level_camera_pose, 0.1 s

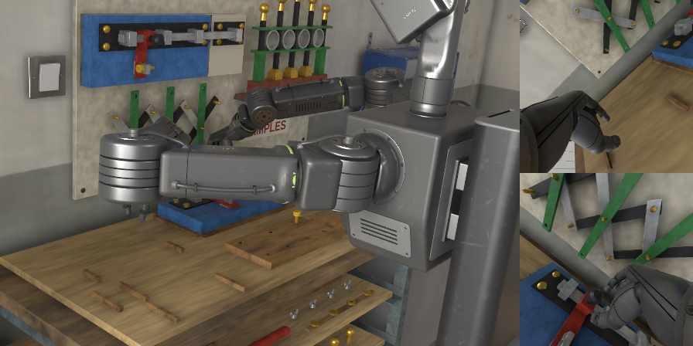R -64 496 1612, -8 100 -3, -76 -4 65, 24, tips 12 14 105, 12 65 106, 6 37 56, -8 34 50, -18 33 45. L -208 502 1264, 0 100 0, 76 0 -65, 16, tips 13 -19 105, 13 -60 106, 5 -36 62, -8 -33 56, -18 -33 50. Base. Camera 636, 3 30 95, 100 -9 0
R484624653492600497424496565024t500500500i500500500m500500500r500500500l500500500 L448625566500600500576500435016t500500500i500500500m500500500r500500500l500500500 B500500500

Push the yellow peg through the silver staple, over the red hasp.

R497622650479596482424496565026t500499500i500501500m500500504r500500504l501500503 Lm500500499
